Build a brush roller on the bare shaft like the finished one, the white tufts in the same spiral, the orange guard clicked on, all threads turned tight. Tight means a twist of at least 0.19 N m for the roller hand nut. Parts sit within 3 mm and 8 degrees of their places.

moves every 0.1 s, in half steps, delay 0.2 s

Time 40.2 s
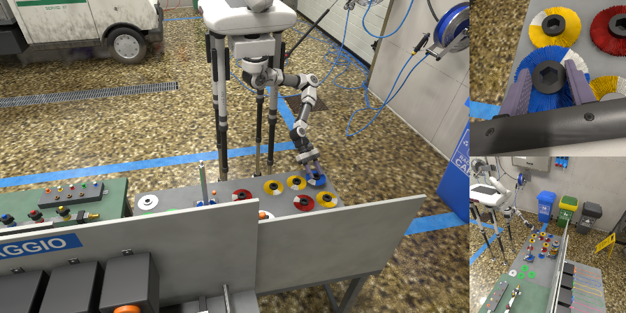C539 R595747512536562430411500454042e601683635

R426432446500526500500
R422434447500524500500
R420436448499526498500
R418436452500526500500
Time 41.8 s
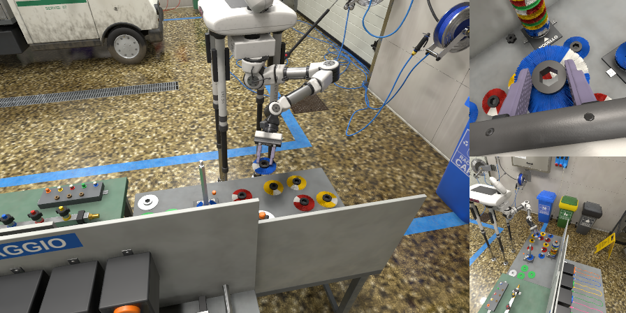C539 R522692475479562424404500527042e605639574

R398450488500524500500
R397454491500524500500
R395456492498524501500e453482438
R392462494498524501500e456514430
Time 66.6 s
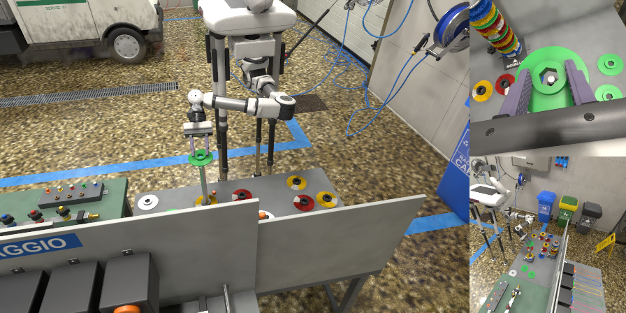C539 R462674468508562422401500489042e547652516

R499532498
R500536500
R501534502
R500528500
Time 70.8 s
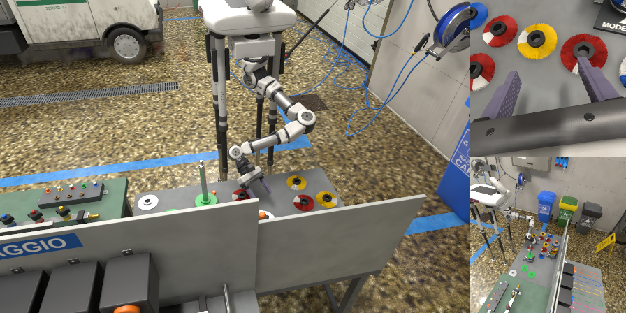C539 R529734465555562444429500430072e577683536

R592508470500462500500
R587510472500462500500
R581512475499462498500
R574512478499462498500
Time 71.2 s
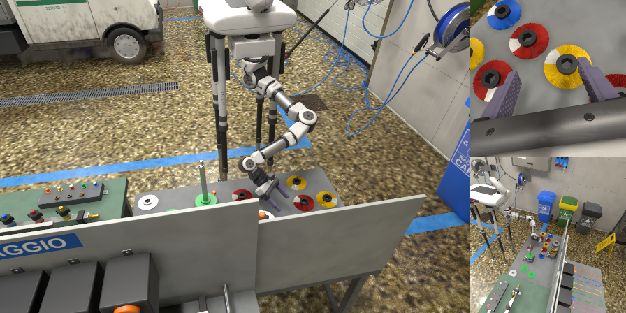C539 R550736458569562462452500412072e578683538

R571512480500462500500
R565514483500464500500
R558518487500464500500
R544520489500466500500
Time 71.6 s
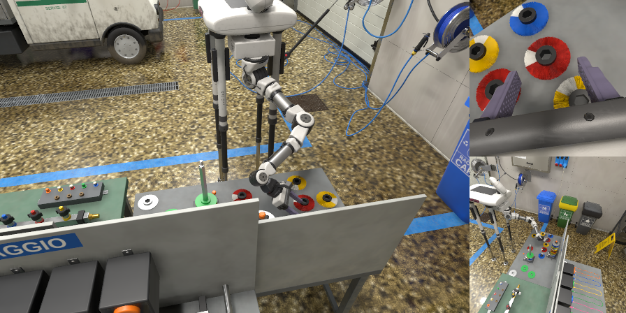C539 R564738454576562481475500403072e574685535

R534520492500470500500
R523518497499478498500
R513514500499484498500
R504508500
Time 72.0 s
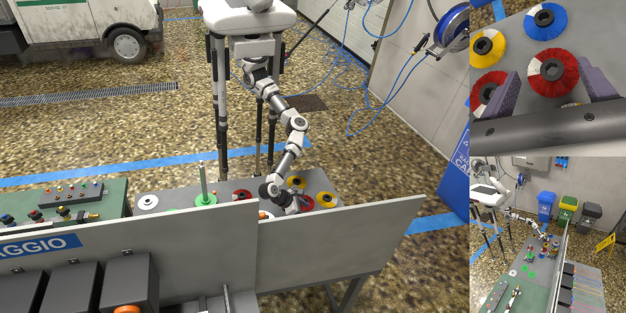C539 R575743451579562502503500400072e567687531

hold
hold
hold
R520522499500500500488
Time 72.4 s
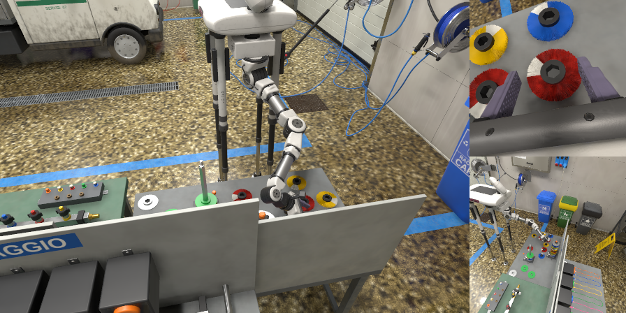C539 R576745451579561506508500400072e564688529

R538544499
R537552502
R523548502
R510538502
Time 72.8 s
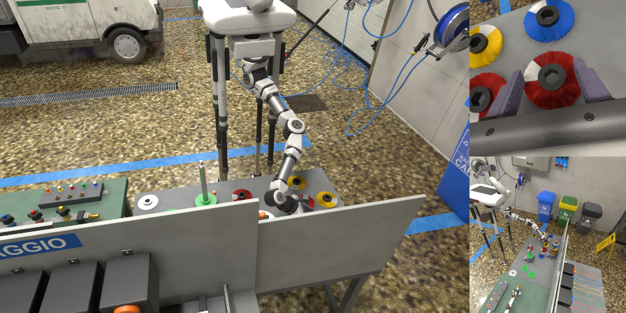C539 R580749451579561506508500400063e563690530

R502524499
R500512500
hold
hold
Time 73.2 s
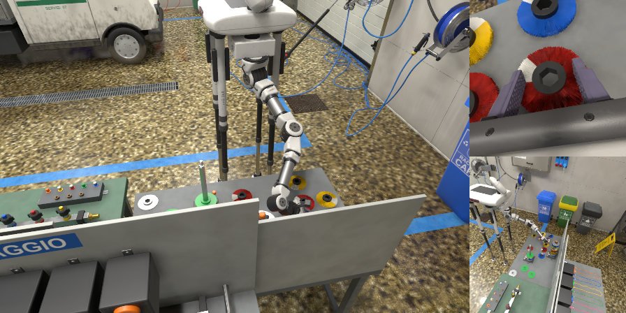C539 R583757451579561506508500400060e561693530

R500500500500500500460
R502500499500500500460
R500500500500500500460
hold
R500500500500500500460
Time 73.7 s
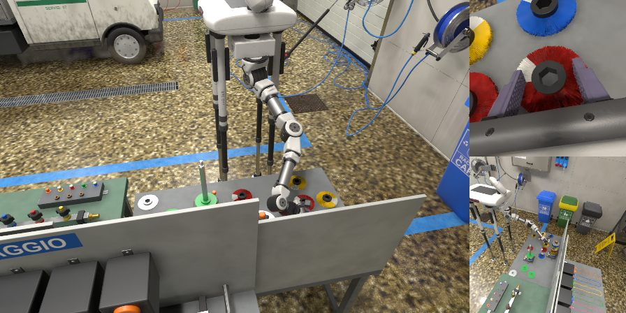C539 R583758451579561506508500400060e561693530

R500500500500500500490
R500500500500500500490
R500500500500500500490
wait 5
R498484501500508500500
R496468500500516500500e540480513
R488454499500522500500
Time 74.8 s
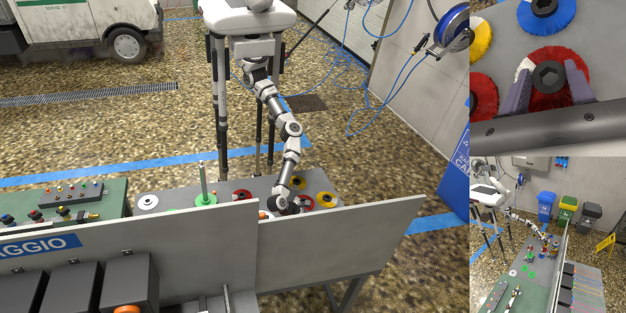C539 R583758451579561506508500400042e561693530

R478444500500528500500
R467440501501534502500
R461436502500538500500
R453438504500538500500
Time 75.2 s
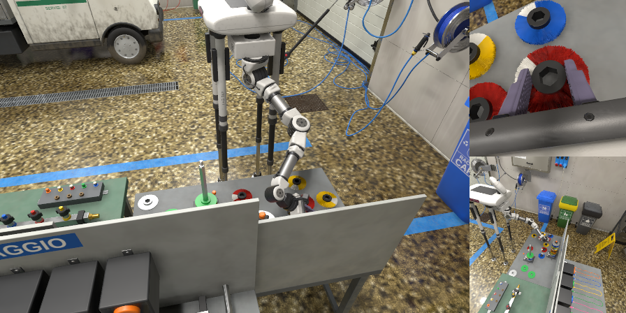C539 R581750451579561496495500400042e571689535

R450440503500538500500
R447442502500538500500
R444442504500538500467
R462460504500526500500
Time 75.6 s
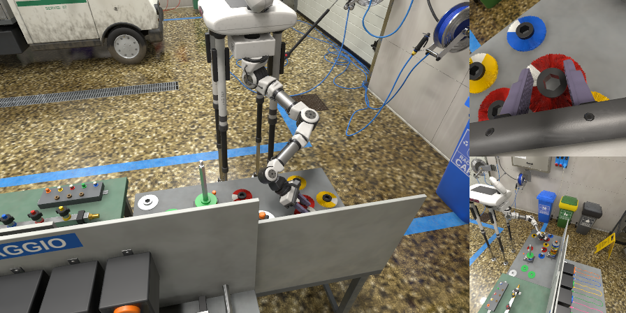C539 R571735452573561471464500407033e581682540

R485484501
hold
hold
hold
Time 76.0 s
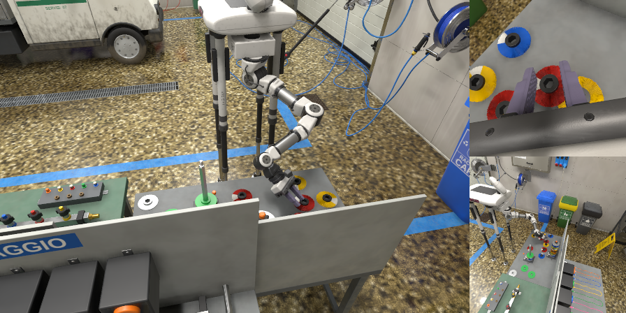C539 R563727453567561458447500415030e585677543

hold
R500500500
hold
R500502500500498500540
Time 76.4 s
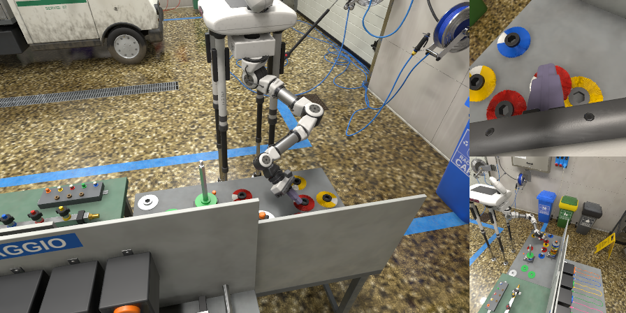C539 R563727452567561458447500415000e585678542

R501512502500494500540
R501526502500488500540
R501542502500480500540
R502552504500476500540
R500558504500474500540
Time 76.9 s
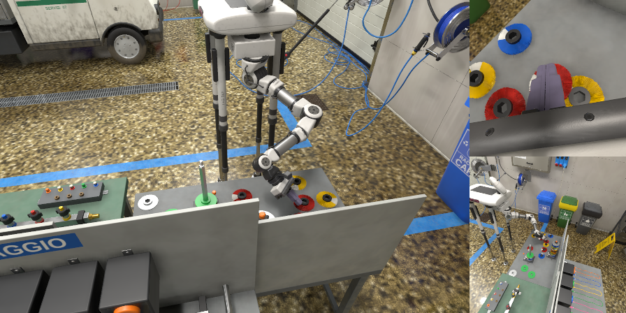C539 R563729453568561460450500414000e583679541

R500554504500476500537
R500542504500482500500
R502526504500488500500
R501512502500494500500
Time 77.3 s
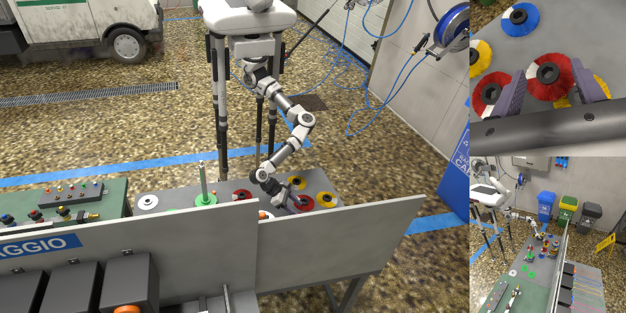C539 R563740453574562473466500406056e576687537

hold
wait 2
R502500499
R504500500
R509500500
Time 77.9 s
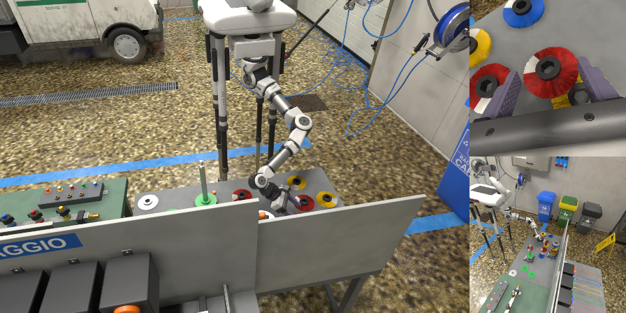C539 R563745454576561479473500404072e573689536

R509500500
R509500500
R509500500
R508500498
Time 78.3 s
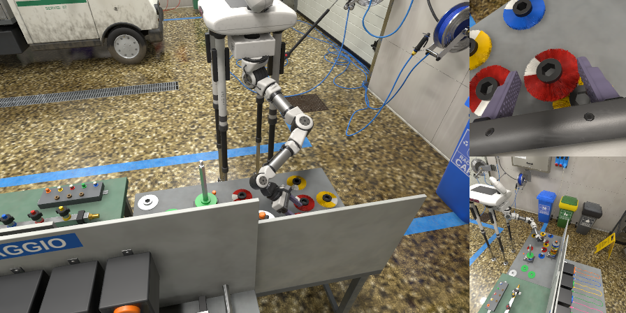C539 R564745454576562479473500404072e574689537

R504500500
hold
R500500500
hold
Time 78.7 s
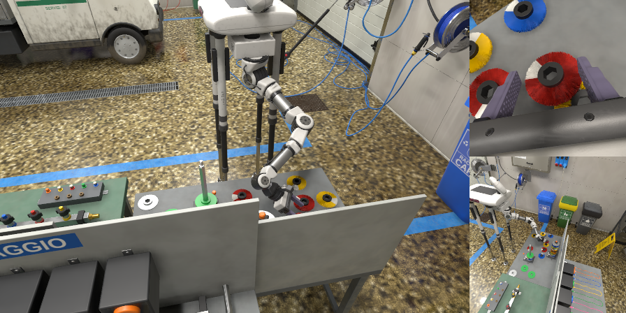C539 R566745454576562479473500404072e575689537

hold
R513516496500500500488
R526534494
R527546496
R520546495
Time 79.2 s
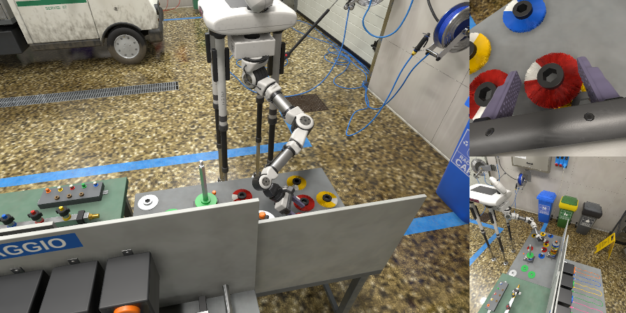C539 R568747453576562479473500404071e575689538

R510538497
R502524499
R500510500
hold
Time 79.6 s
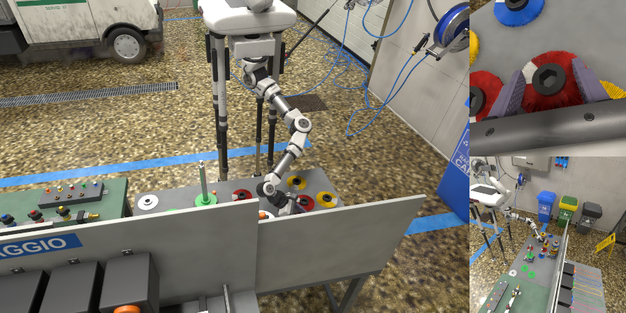C539 R572755452576561479473500404060e573693538

hold
R498506501501500502460
R498506501503500501460
R498506501503500501460
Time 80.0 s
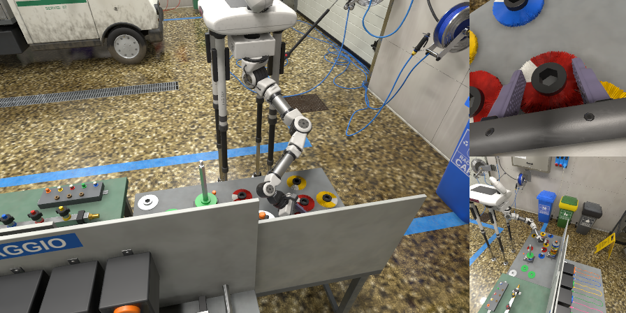C539 R572756452576561478473499404060e573693539

R498506501503500501460
R499506503501500502460
R499506503501500502490
R499506503503500501490
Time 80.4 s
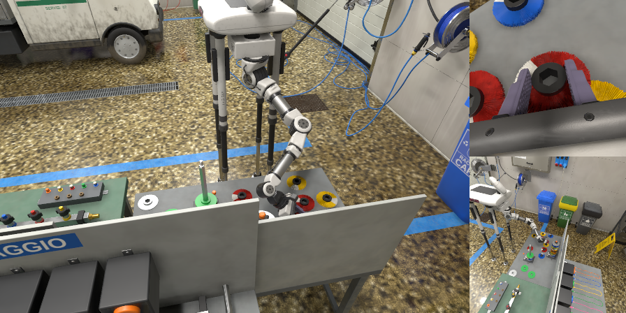C539 R572756452576561479474499404043e573693538

R498506501503500501490
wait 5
R496488502503508501500
R493468504503516501500e530474510
R488444504500522500500
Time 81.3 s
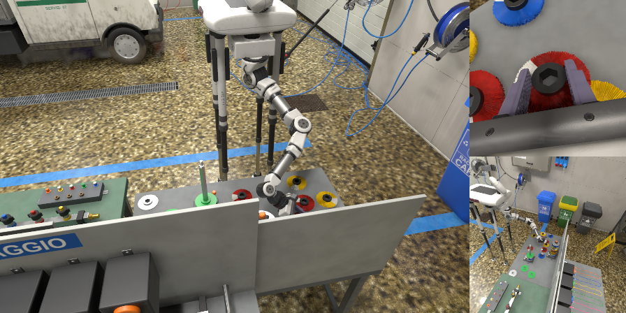C539 R572756452576561478474499404042e573693538

R480432505500528500500
R470428506500534500500
R463428507500536500500
R457430508500536500500
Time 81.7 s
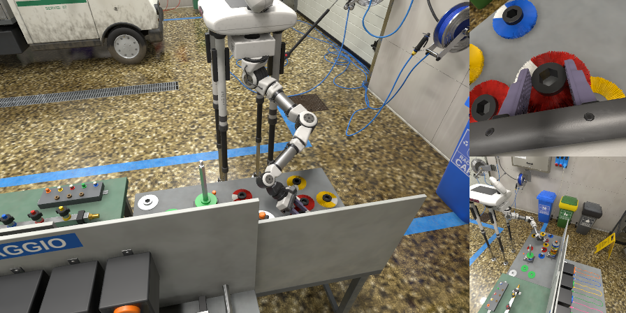C539 R569746453572562467458500409042e581687542

R453432510500536500500
R449434510500538500500
R446434509500538500500
R445436510500536500500
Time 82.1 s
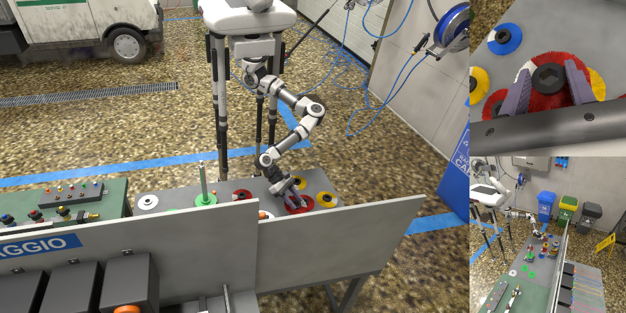C539 R560731455560562449435500424042e589678547

R442438509500536500500
R440440510500538500500
R437440509500538500500
R437442509500536500500
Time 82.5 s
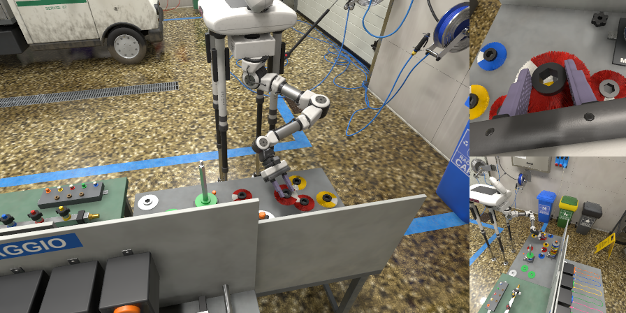C539 R548717457544561434417500444042e594670550

R436444510500538500500e508458507
R433444509500538500500
R431444510501538502500
R431448510501536502500
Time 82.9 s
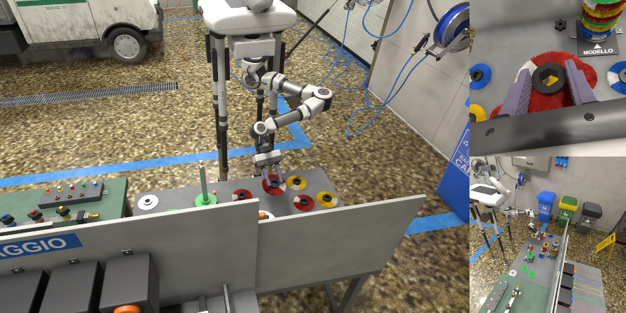C539 R534704459524561425405500470042e596661552

R431448510500538500500
R428450509498538501500
R426452508498538501500
R426454508500538500500
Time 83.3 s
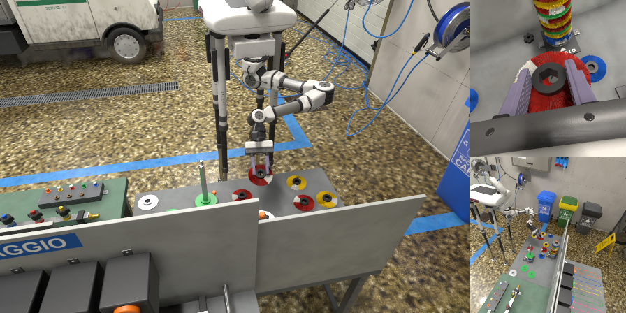C539 R519692461502562421400500497042e596654553

R424456509500538500500
R422458510501536502500
R422460510500536500500
R421466508500538500500
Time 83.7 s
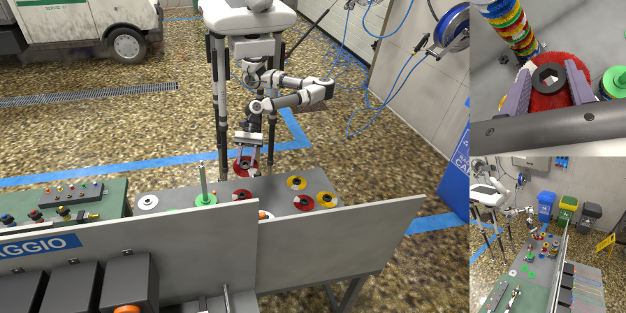C539 R505683463483562423402500522042e595648551

R420470509500538500500
R416474511501538502500
R413478510499536503500
R413490510498534501500
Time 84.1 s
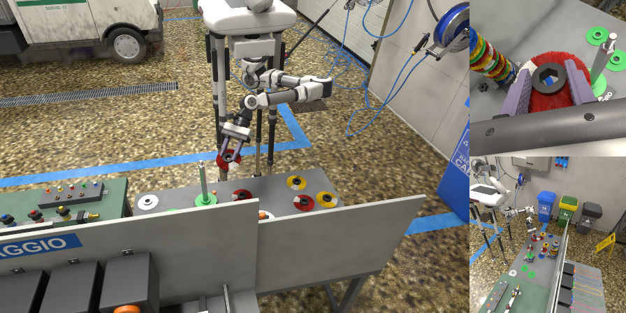C539 R485675465460562432414500551042e590644546

R420500511500530500500e464498464
R437508509500522500500
R459508507500514500500
R478506504
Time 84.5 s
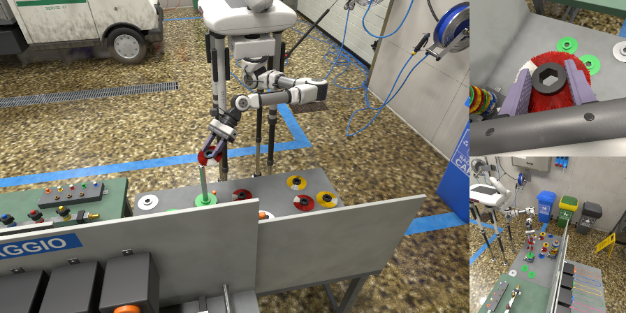C539 R467672468444562445430500571042e583643538

hold
hold
hold
hold
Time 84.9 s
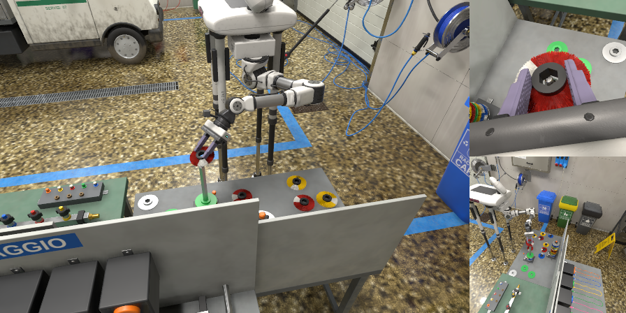C539 R461674469441562448434500575042e579644535

hold
R502500499
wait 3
R503498501496498504500
R503498501491496509500
R501498502486494516500
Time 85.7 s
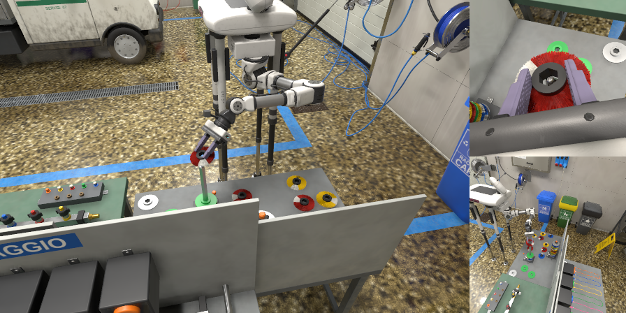C539 R461674468441562448434500575042e580644535

R500496504483492520500
R502498504486494516500
R501498502488496513500
R500498500
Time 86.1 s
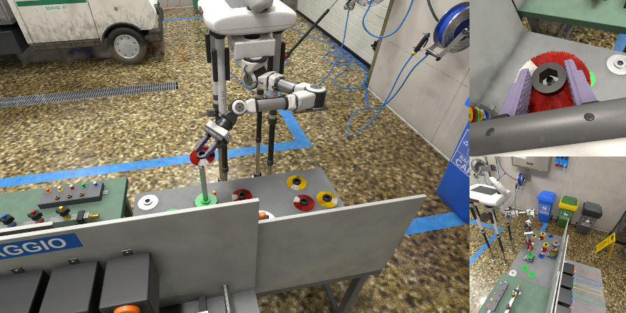C539 R462673469437550440431500572042e583652537

hold
hold
hold
R496504491500498500500
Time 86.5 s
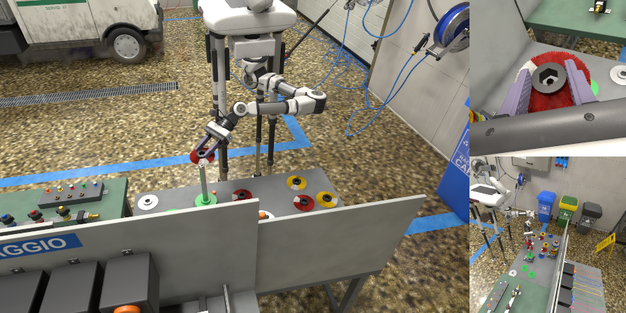C539 R462673469436543437430500571042e584658538

R489510483
R491524487
R496534496
R500534500
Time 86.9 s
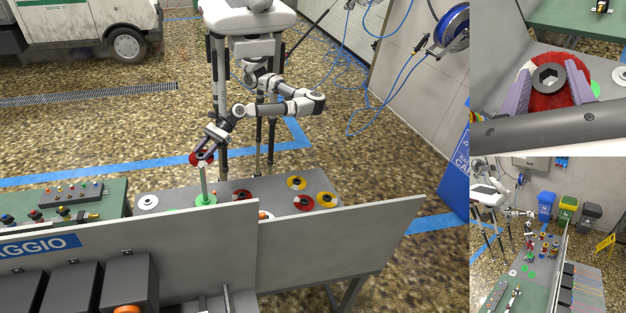C539 R460674467437543436429500570042e583659537

R501532502
R500528500
R500528500
R502540499
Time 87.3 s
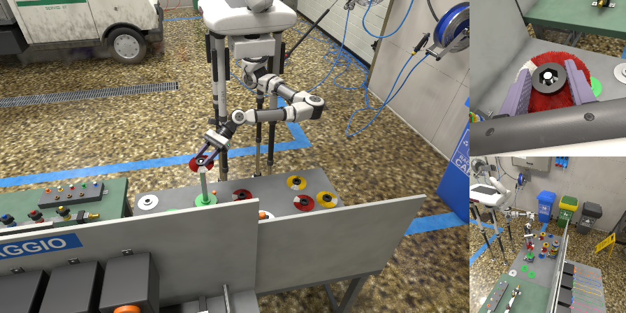C539 R460682467437543436429500570042e582664537

R501558502
R501580502
R501596502
R500602500
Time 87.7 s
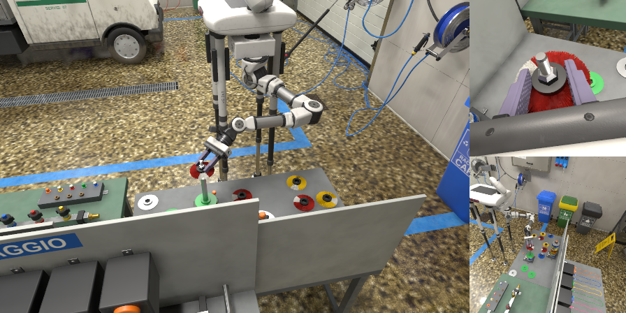C539 R460692467437543436429500570042e582671537

R500602500
R503604501500500500500e490576530
R503600501e487576531
R501584502
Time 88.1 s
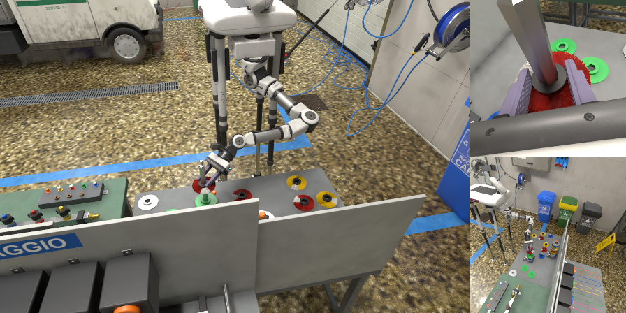C539 R460711466437543436429500570042e581685541

R501564502
R503540501
R502522499500500500530
R502506499
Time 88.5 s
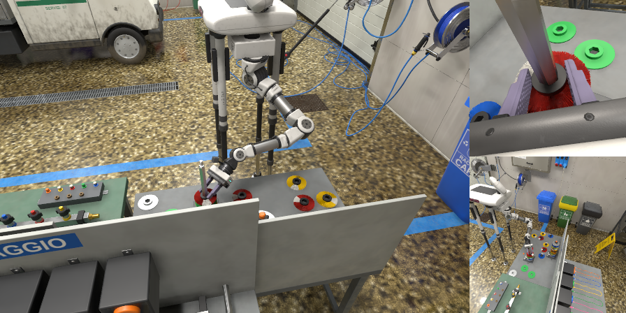C539 R461731467437543436429500570042e578698547

hold
R500494500
hold
hold
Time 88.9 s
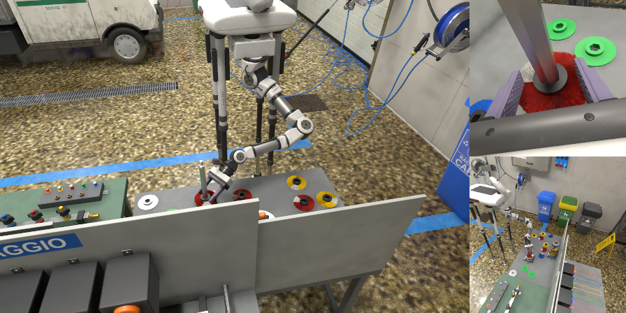C539 R461732466436543436429500570065e578700547

hold
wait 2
R515494513500498500500
R533490526502494499500
R555488535502490499500
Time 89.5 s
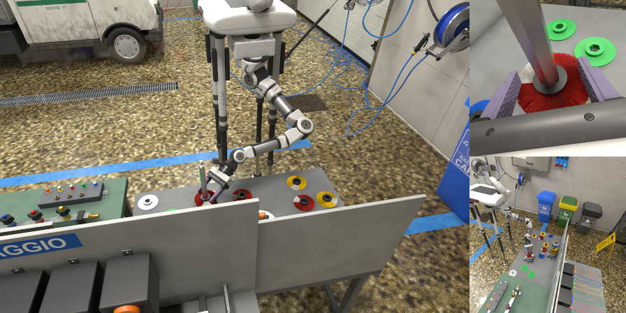C539 R461732467437543436429500570072e578699547

R574488537504486498500e547504563
R589492536503484496500e553500574
R599498533503484496500e554492580
R604504529504484498500e551484584
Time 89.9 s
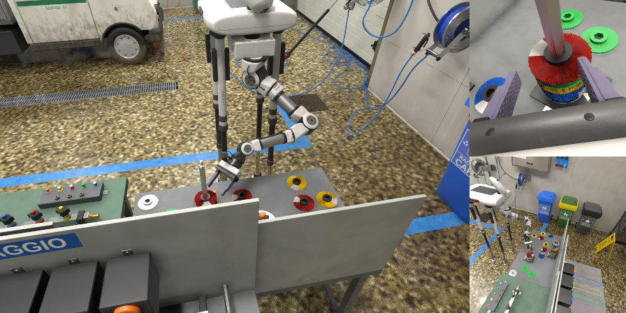C539 R474729474443545431423500564072e586700557

R606508523505482497500e547482584
R606510520505482497500
R606512519504482498500
R609512517504484498500
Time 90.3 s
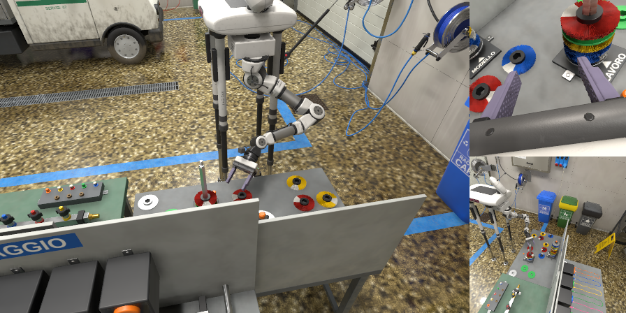C539 R497730480453548426415500553072e597697575

R608512515504484498500e527468576
R608514515505482497500e522470574
R607514513505482497500e518468567
R607514513505484497500e515464562
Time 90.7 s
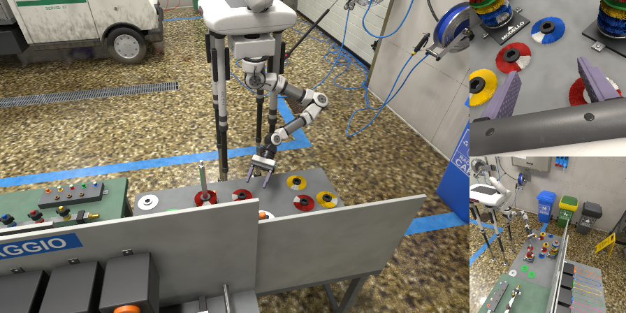C539 R520733484463550422409500542072e604691592

R608514511504484498500e512466559
R608514511504482498500
R609516512504482498500
R607514513504482498500
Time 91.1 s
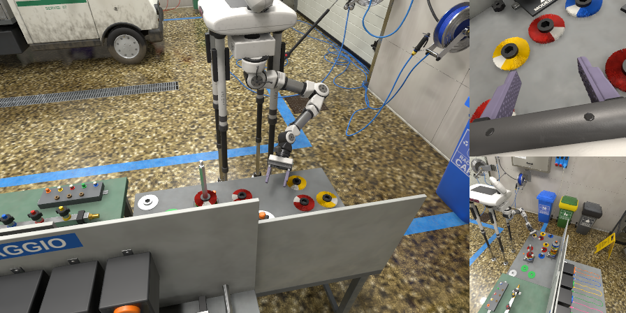C539 R544736487474553420405500531072e607684606

R609514512504482500500
R608516511506482499500e502472530
R608516511506482499500e500478527
R608516511504480498500e502474521
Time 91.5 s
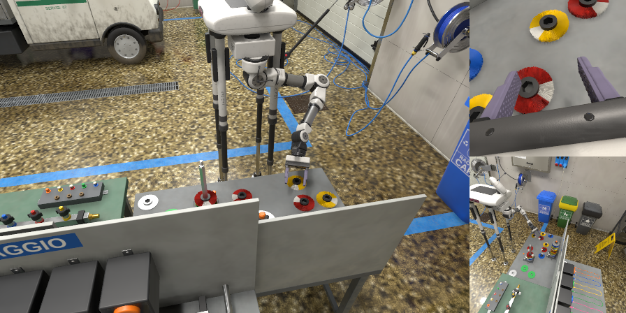C539 R564738489484556419402500519072e608676616

R606516512504480498500e502476517
R599516511506480499500e501484511
R588516505506480499500
R564516499504484500500
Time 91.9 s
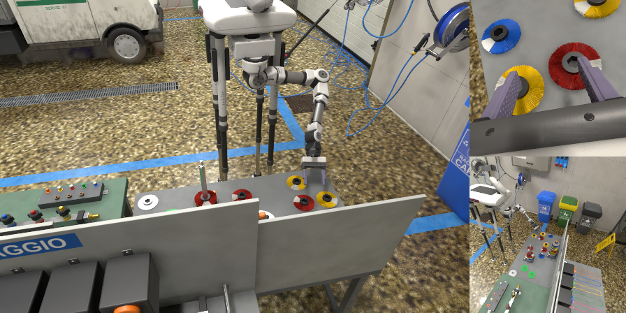C539 R588742492496559419400500505072e609670620

R540516495503488501500
R518510496502492499500
R505504497
hold
